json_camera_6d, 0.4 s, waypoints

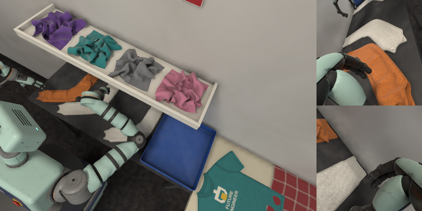R -309 -50 972, -9 37 92, 31 -87 38, 43, tips 13 12 104, 18 67 105, 3 68 105. L -697 -94 960, -11 45 89, -99 4 -14, 67, tips 13 1 104, 18 -79 105, 4 -79 105. Base. Camera 1776, 12 -45 -89
{"right": {"position": [-0.309, -0.050, 0.972], "rotation": [-0.946, -0.323, 0.036, 0.311, -0.870, 0.382], "gripper": 0.043, "thumb": [0.013, 0.012, 0.104], "index": [0.018, 0.067, 0.105], "middle": [0.003, 0.068, 0.105]}, "left": {"position": [-0.697, -0.094, 0.960], "rotation": [0.097, 0.892, -0.441, -0.989, 0.037, -0.144], "gripper": 0.067, "thumb": [0.013, 0.001, 0.104], "index": [0.018, -0.079, 0.105], "middle": [0.004, -0.079, 0.105]}, "base": [0.000, 0.000, 0.000]}

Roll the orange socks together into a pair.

{"right": {"position": [-0.309, -0.050, 0.972], "rotation": [-0.945, -0.325, 0.037, 0.314, -0.866, 0.388], "gripper": 0.043, "thumb": [0.013, 0.012, 0.104], "index": [0.018, 0.068, 0.105], "middle": [0.004, 0.068, 0.105]}, "left": {"position": [-0.699, -0.082, 0.986], "rotation": [0.081, 0.894, -0.441, -0.995, 0.049, -0.085], "gripper": 0.052, "thumb": [0.013, -0.008, 0.104], "index": [0.018, -0.071, 0.105], "middle": [0.004, -0.071, 0.105]}, "base": [0.000, 0.000, 0.000]}
